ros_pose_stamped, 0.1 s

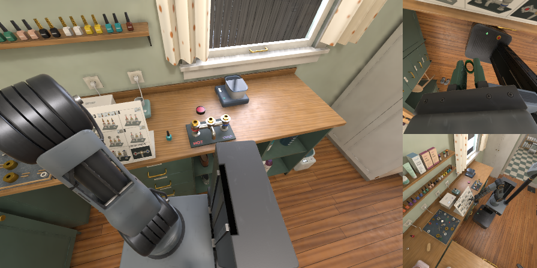R 307 -240 131, 0 0 -100, -88 -47 0, 17. Base. Head -95 52. Camera -65 92 740, -5 -61 -79, -100 9 0
pose: {position: {x: 0.3070, y: -0.2402, z: 0.1314}, orientation: {x: 0.858, y: -0.513, z: 0.001, w: 0.001}}
gripper: {position: 0.0174}
base: {forward: 0.0000, left: 0.0000, turn_left: 0.000}
head: {pan: -1.657, tilt: 0.906}

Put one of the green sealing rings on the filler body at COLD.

pose: {position: {x: 0.2861, y: -0.2494, z: 0.1323}, orientation: {x: 0.856, y: -0.517, z: 0.001, w: 0.001}}
gripper: {position: 0.0150}
base: {forward: -0.0002, left: 0.0000, turn_left: 0.000}
head: {pan: -1.654, tilt: 0.907}
